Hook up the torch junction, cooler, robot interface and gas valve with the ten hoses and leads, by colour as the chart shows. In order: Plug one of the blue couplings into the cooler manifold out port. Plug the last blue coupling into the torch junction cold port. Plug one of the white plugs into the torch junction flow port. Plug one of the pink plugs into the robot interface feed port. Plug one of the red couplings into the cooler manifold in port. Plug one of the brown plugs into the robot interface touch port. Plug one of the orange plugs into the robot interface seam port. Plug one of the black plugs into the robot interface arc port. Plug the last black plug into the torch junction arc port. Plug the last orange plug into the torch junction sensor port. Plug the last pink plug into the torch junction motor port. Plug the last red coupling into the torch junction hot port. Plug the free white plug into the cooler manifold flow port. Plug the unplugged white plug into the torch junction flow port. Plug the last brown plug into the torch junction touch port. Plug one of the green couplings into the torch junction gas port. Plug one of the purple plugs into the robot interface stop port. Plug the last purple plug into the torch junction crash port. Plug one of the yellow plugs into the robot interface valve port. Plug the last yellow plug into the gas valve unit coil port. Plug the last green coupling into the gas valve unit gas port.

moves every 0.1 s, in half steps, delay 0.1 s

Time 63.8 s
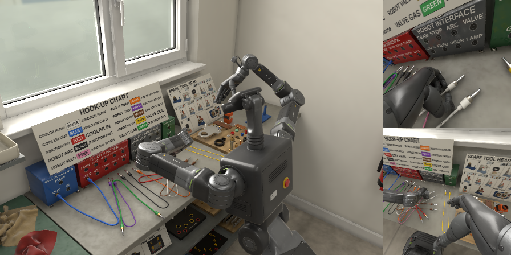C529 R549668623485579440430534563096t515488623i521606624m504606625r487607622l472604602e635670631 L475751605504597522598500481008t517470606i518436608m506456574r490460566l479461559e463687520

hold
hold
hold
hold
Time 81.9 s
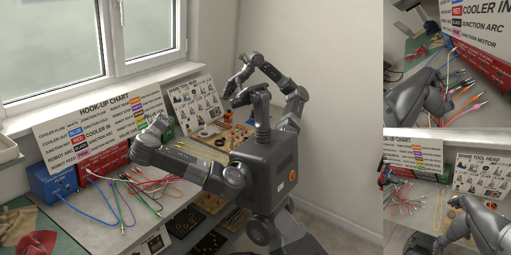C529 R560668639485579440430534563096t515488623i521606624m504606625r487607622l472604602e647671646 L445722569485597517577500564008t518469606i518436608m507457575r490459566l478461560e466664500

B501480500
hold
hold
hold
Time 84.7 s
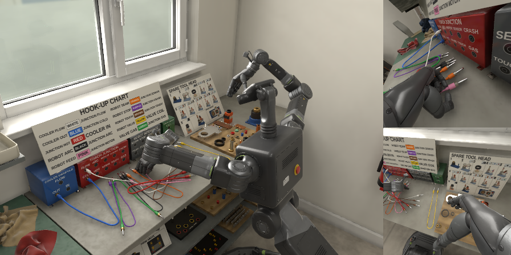C529 R566668646485579440430534563096t515488623i521606624m504606625r487607622l472604602e652670654 L448750583480597512576508564006t517468606i518437608m506457574r490460566l479461560e471679520

L501504498
hold
hold
hold
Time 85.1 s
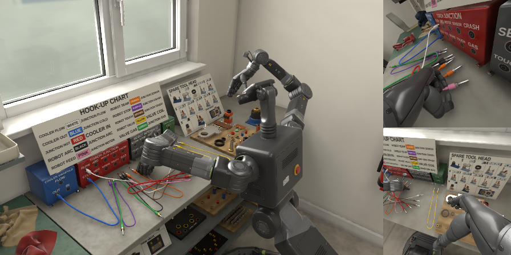C529 R566668646485579440430534563096t515488623i521606624m504606625r487607622l472604602e652670654 L450752584485597517576500564006t517468606i518437608m506457574r490460566l479461560e470680518

hold
L500496498500508500500
L497496497500516498500
L495494497500520500500
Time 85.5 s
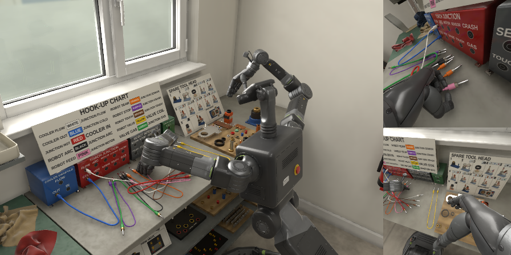C529 R566668646485579440430534563096t515488623i521606624m504606625r487607622l472604602e652670654 L450752584486597518579500562006t517468606i518437608m506457574r490460566l479461560e470679518

L495494497500518500500
L497496497500512500500
hold
hold
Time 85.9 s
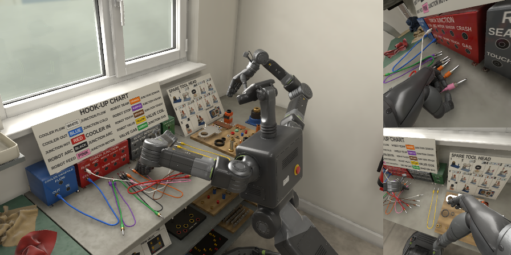C529 R566668646485579440430534563096t515488623i521606624m504606625r487607622l472604602e652670654 L449751584488597519585500553006t517468606i518437608m506457574r490460566l479461560e469679515

hold
Lt500498500i500502500
Lt500495500i500505500
hold
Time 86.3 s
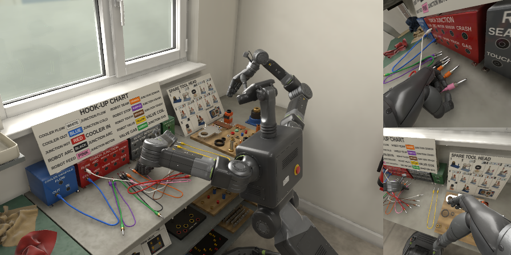C529 R566668646485579440430534563096t515488623i521606624m504606625r487607622l472604602e652670654 L449751584488597519585500553005t517467606i518438608m506457574r490460566l479461560e469679515

Li500505500
Li500505500
Lt500502500i500501499
Lt501496497i501507496m500500499r500500499l500500498
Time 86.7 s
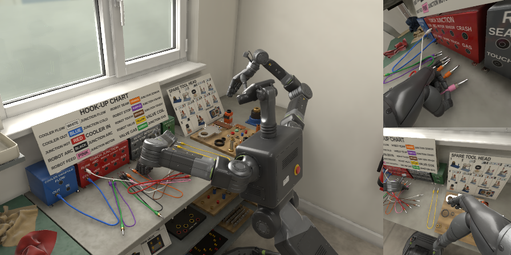C529 R566668646485579440430534563096t515488623i521606624m504606625r487607622l472604602e652670654 L449751584488597519584500553000t517464606i518444608m506457574r490460566l479461560e469679515

Lt502490493i503511492m500500497r500500497l501500497
L501496498t502488494i503512494
L501488498i502511494m500500497r500500497l501499497
L501476498t501488494i502512494m500500497r500500497
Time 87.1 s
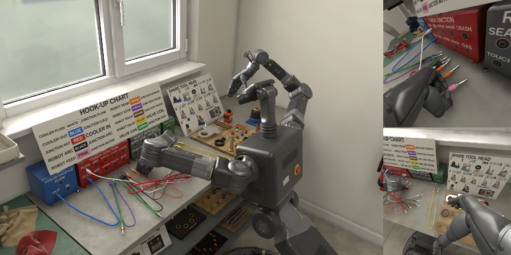C529 R566668646485579440430534563096t515488623i521606624m504606625r487607622l472604602e652670654 L449751584488598519584500553000t518463605i519446607m507457572r490460564l479461557e469679515

L502456493t501487493i503513492m500500497l501500498
L505438488t501486492i502514491m500500497r500500497l500500498
L507432488m500500497l500500498
L505440488t502485491i503515490m500500497r500499497l500500498e505468485
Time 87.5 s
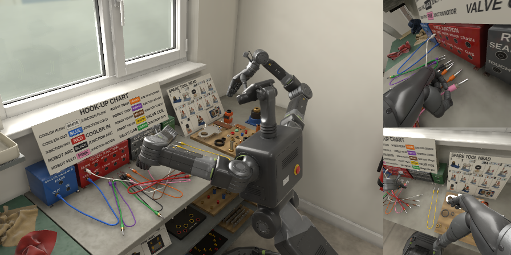C529 R566668646485579440430534563096t515488623i521606624m504606625r487607622l472604602e652670654 L450742583488597519584500554000t518463606i519446608m507457568r490460560l479461554e469675513

L504464491t502484491m500500497r500499497l500499498e504476493
Li503516489m500500497l500499498
Lt502483490m500499498r500499498
Lt502482489i503517488l500499499
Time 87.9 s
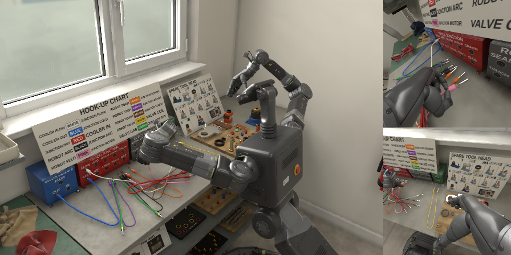C529 R566668646485579440430534563096t515488623i521606624m504606625r487607622l472604602e652671654 L450736582488597519585500553000t518462606i519446608m507457564r490459557l479460552e470670510

L500496498t503481488i504519487m500499499r499499499
Lt503479486i504520485m500499499r499499499l500499499
Li504520484
Lt503478485i505521483r500499499
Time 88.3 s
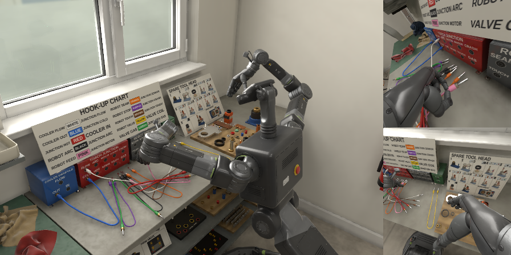C529 R566668646485579440430534563096t515488623i521606624m504606625r487607622l472604602e652671654 L450736582488597519585500553000t518462606i519447609m507455563r490458556l478458551e470670511

hold
L503498505500498500500t503478484i505522482
L510494514500494500500t503477484
L520490532500486498500t504477483
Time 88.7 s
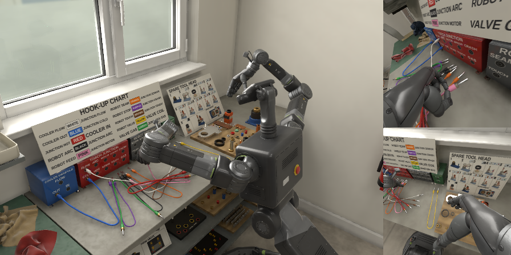C529 R566668646485579440430534563096t515488623i521606624m504606625r487607622l472604602e652671654 L451736583488597519584500554000t518462606i519446609m507455563r490457556l478458551e470670511

L531488550498480499500t504476483i506523481
L535490568498474499500t504476482i506524480
L535496576498472499500t504475482
L528510575498474499500t504474480i506525478
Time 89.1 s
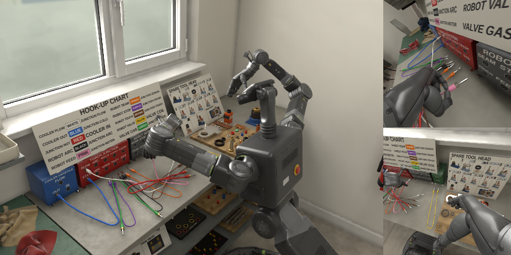C529 R566668646485579440430534563096t515488623i521606624m504606625r487607622l472604602e652671654 L455734591487598516577500564000t518461606i519446609m507455563r490457556l478458551e474670524

L520524567498478499500
L508532551500484498500
L501536539
L496532526502496500500
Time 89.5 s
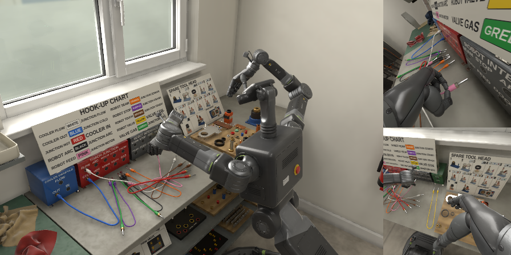C529 R566668646485579440430534563096t515488623i521606624m504606625r487607622l472604602e652671654 L459739606486598512566500575000t518461606i519446609m507455563r490457556l478458551e481676541

L496522517
L498510509
hold
L500500500
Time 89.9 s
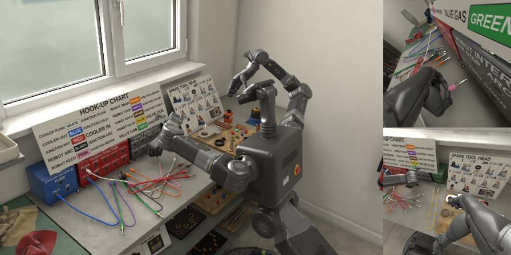C529 R566668646485579440430534563096t515488623i521606624m504606625r487607622l472604602e652670654 L459744609486598512565500576000t518461606i519446609m507455563r490457556l478458551e484680546

hold
L500498498500498500500
hold
hold
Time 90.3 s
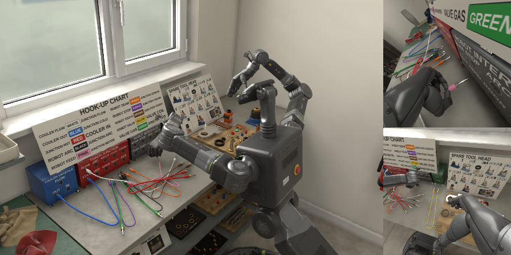C529 R566668646485579440430534563096t515488623i521606624m504606625r487607622l472604602e652670654 L459744610486598512564500577000t518461607i519446609m507455563r490457556l478458551e484680546

L496498501500502500500
L491498506
L488498509500502498500
L484496512500502498500
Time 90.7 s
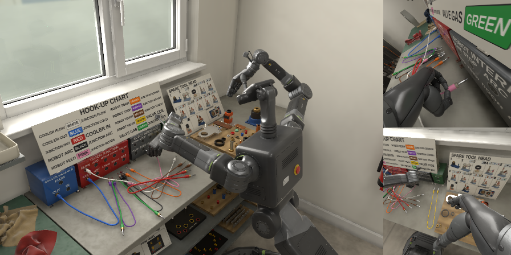C529 R566668646485579440430534563096t515488623i521606624m504606625r487607622l472604602e652670654 L458744611486598512565500576000t518461607i519446609m507455563r490457556l478458551e485681547

L484496510
L486496510
L487498507
L489498507
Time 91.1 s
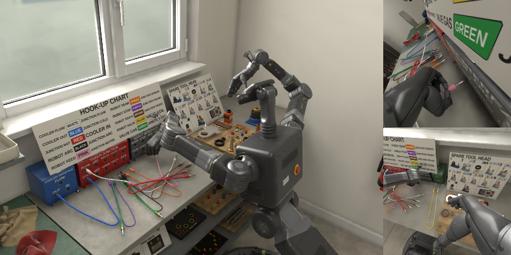C529 R566668646485579440430534563096t515488623i521606624m504606625r487607622l472604602e652671654 L455744613487598512566500575000t518461607i519446609m507455563r490457556l478458551e486682549

L491498506
L493498504
L496498501
hold
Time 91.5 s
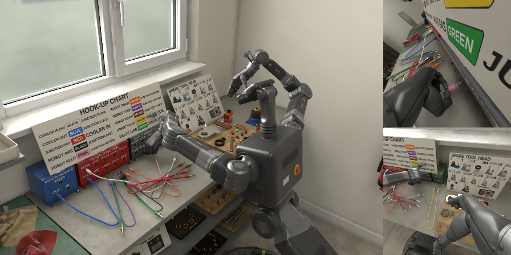C529 R566668646485579440430534563096t515488623i521606624m504606625r487607622l472604602e652670654 L453744615487599512566500575000t518461607i519446609m507455563r490457556l478458551e488683551

hold
hold
hold
hold
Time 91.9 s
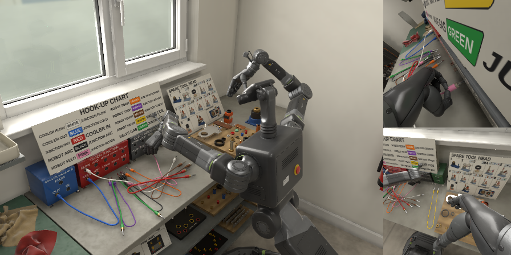C529 R566668646485579440430534563096t515488623i521606624m504606625r487607622l472604602e652670654 L453744615487598512566500575000t518461607i519446609m507455563r490457556l478458551e488683551

hold
hold
hold
hold
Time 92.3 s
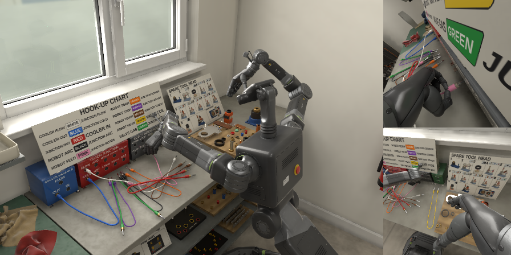C529 R566668646485579440430534563096t515488623i521606624m504606625r487607622l472604602e652670654 L453744615487598512566500575000t518461607i519446609m507455563r490457556l478458551e488683551

hold
hold
hold
hold
